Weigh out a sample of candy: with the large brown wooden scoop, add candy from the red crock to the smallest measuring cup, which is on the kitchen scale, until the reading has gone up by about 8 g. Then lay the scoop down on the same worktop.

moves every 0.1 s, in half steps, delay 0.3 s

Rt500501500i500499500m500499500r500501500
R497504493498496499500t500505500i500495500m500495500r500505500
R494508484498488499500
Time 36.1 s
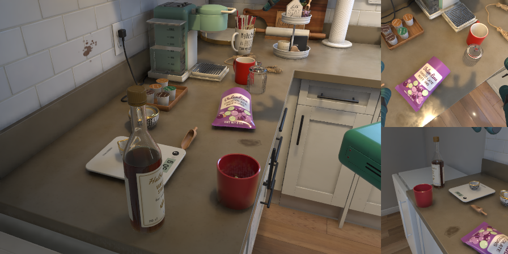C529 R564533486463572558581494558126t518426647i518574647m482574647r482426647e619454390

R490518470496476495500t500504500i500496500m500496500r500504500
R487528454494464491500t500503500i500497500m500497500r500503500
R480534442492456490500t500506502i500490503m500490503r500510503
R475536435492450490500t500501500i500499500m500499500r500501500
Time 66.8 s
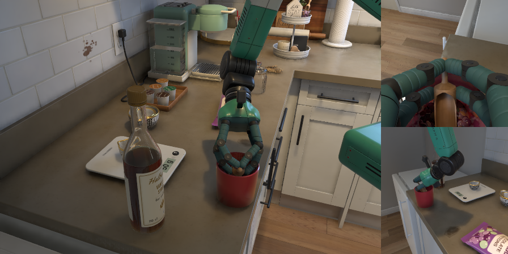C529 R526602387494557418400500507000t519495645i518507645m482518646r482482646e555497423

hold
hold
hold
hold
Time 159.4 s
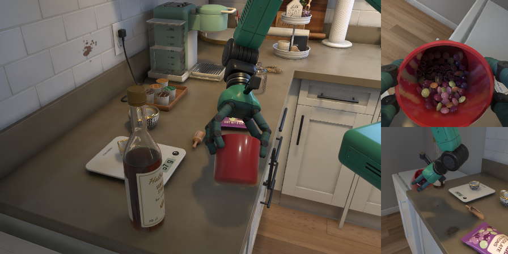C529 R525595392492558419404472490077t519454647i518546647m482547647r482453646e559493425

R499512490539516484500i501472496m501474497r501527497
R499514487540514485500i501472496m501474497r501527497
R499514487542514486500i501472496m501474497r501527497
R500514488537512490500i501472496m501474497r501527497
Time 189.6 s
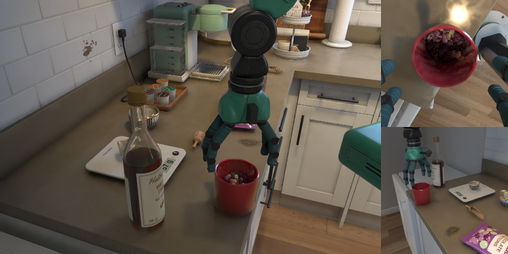C529 R525594384500600500599500517114t518434648i518565649m482565649r482435648e570470382

R500500504500496500500t500512500i500489500m500489500r500512500
R496500510500488500500t500513500
R492498521502474501500t500511499i500489499m500489499r500510499
R490496531503460502500t500507499i500490499m500490499r500509499
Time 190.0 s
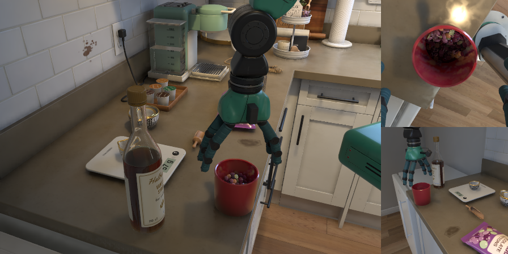C529 R525594384500600500599500517126t518426647i518573647m482573647r482426647e570470382

R488496537503450502500t500505500i500489500m500490500r500511500
R488496542503448502500t500505500i500488500m500488500r500512500
R486498541503448502500t500506500i500488500m500488500r500512500
R486498541503448502500t500507500i500489500m500489500r500511500
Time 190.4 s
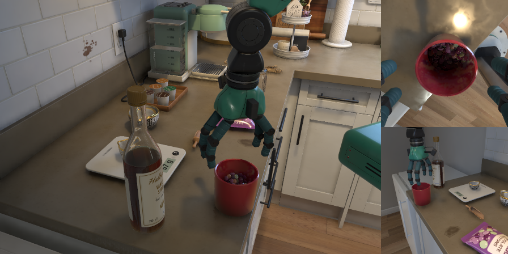C529 R523593390499600502592500539100t518441646i518558647m482558647r482441647e569470384

R486500541503448502500t500508500i500488500m500488500r500512500
R488502542503446502500t500508500i500488500m500488500r500512500
R488502542502446504500t500509500i500488500m500488500r500512500
R486504541502448504500t500509500i500494500m500490500r500511500
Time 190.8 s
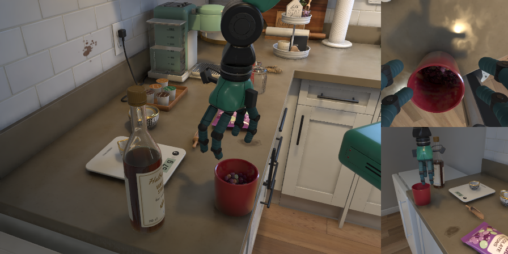C529 R520593398497600503571500571079t518449647i518544647m482544647r482455647e569471389

R488506542502448504500t500510500i500495500m500495500r500505500
R488506542501448506500t500512500i500496500m500496500r500504500
R486508541501446506500t500501500m500497500r500503500
R486510541501446506500t500504499i500490498m500490498r500510498
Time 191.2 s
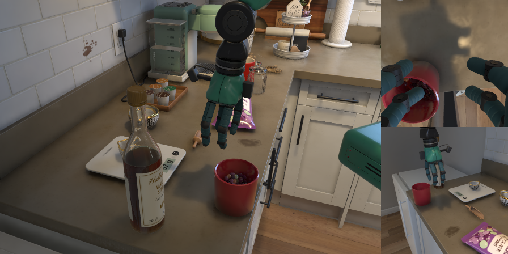C529 R517594407493600502538500592057t518460647i518532647m482531647r482469647e568472394

R488512542501448506500i500498499m500498499r500502499
R488512542500448504500t500508499i500493498m500493498r500507498
R488514542501446503500t500503501i500504501m500504501r500496501
R485516542500446504500t500502500i500498500m500499500r500502500
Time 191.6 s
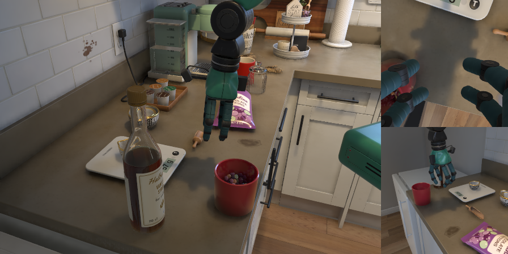C529 R514595416489599499500501600044t518466646i518526646m482525646r482475646e567475400

R485518542500446504500t500500501i500504501m500505501r500495501
R488518542498448503500
R488520542498448503500
R487524544498446503500
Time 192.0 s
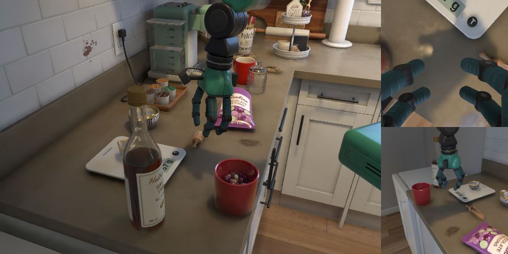C529 R511599425487599494461501592038t518471646i518525646m482525646r482475646e564479407

R485524542498446503500
R486524541498446503500
R486526541498448503500
R486526541496448502500
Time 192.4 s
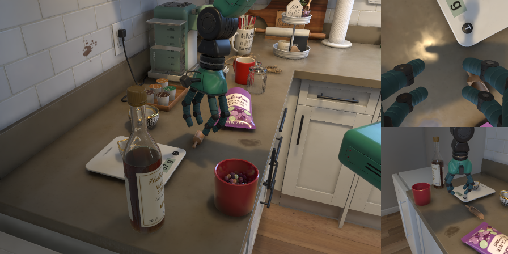C529 R508603434489599487429501571040t518471647i518528646m482528646r482472646e561485415

R486522536496456502500
R491516525499468502500
R496510514499480502500
hold
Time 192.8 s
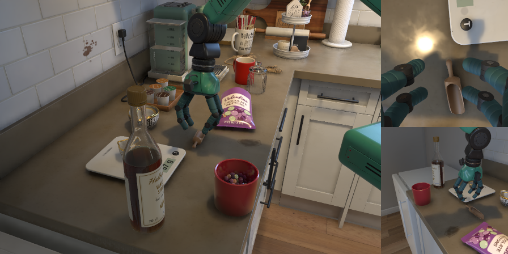C529 R505608442493598481408501539041t518471647i518528646m482528646r482472646e557495423

hold
hold
hold
R500510500502502501500
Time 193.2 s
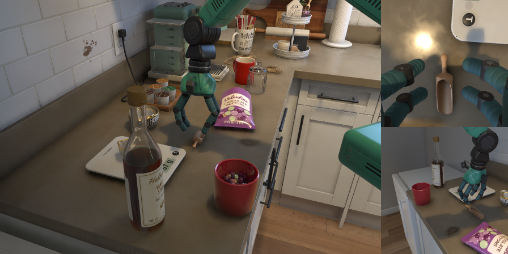C529 R504610445494598479404500527041t518471647i518528646m482528646r482472646e555499426

R501522498502502504500
R502532497503502507500
R501536498503502507500
R502534501
R502530501
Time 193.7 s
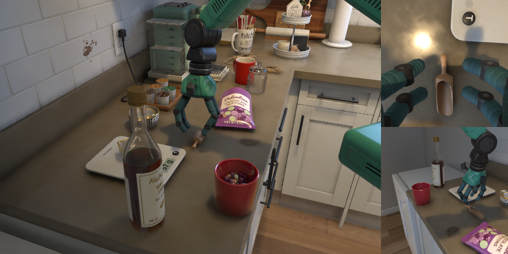C529 R504612445493598480404499528041t518471647i518528646m482528646r482472646e555500426

R500526500
R499520497
R498512499
R500504500
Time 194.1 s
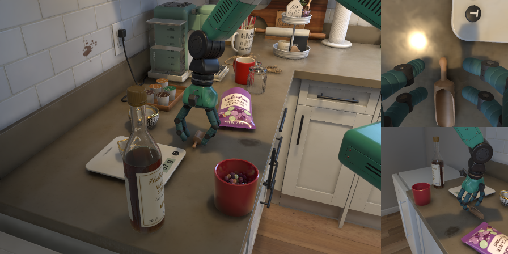C529 R504619445490598482404496529041t518471647i518528646m482528646r482472646e554503428

hold
hold
Rt500506499i500496500m500496500r500504500
hold
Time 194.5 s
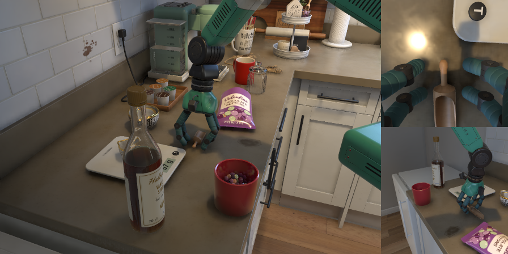C529 R504622444490598482404496529041t518471647i518528646m482528646r482472646e553505428

Rt500505500i500496500m500496500r500504500
Rt500504500i500496500m500496500r500504500
Rt500504500i500496500m500496500r500504500
Rt500505500i500496500m500496500r500504500
Rt500504500i500496500m500496500r500504500
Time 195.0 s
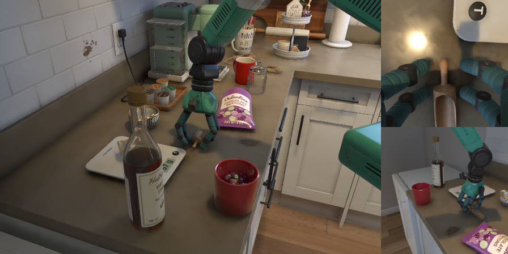C529 R504622444490598482404496529032t518477646i518524646m482525646r482475646e553505428

Rt500504500i500496500m500496500r500504500
Rt500504500i500496500m500496500r500504500
Rt500504500i500496500m500501500r500499500
Rt500504500i500496500m500501500r500499500
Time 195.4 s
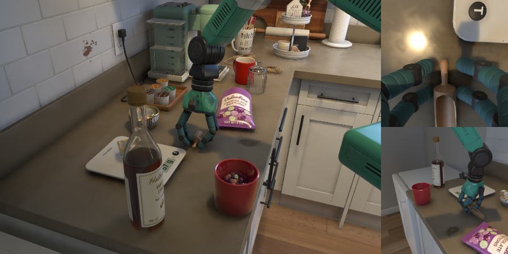C529 R504622444490598482404496529022t518482646i518520646m482521646r482479646e553505428

Rt500504500i500496500
Rt500504500i500496500
Ri500496500
Rt501500500i500499500m500498500r500502500
